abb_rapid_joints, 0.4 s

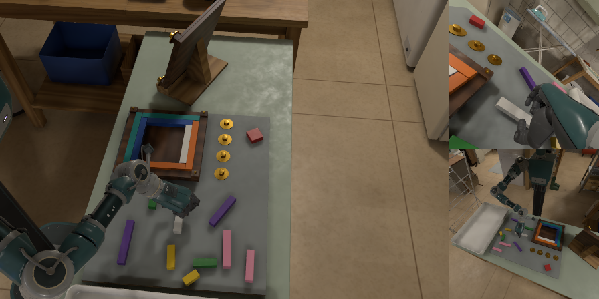R joints 61 29 -89 102 25 -74 81, 537 6 36, 0 0 -100, 100 3 0, 17, tips 17 24 106, 17 69 108, 6 44 74, -10 40 66, -22 39 59. Torso joints 731. Base. Camera 736 -572 1144, -7 59 -81, 99 11 -1
MoveAbsJ [61.3,28.7,-89.5,101.8,25.3,-74.0,81.1], vmax, fine, tool0;
g_MoveTo 17.2;
Set_thumb [16.6,24.3,106.1];
Set_index [16.9,69.4,107.6];
Set_middle [6.1,43.5,74.0];
Set_ring [-10.3,40.1,66.0];
Set_little [-21.6,39.1,59.3];
Set_torso [731.0];
Set_base [0.0,0.0,0.0];

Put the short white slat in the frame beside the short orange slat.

MoveAbsJ [60.8,29.0,-89.6,101.5,24.9,-73.3,81.0], vmax, fine, tool0;
g_MoveTo 17.0;
Set_index [16.8,69.5,107.6];
Set_middle [6.1,43.6,73.5];
Set_ring [-10.3,40.1,66.1];
Set_little [-20.8,39.2,58.8];
Set_base [-0.1,0.1,0.0];
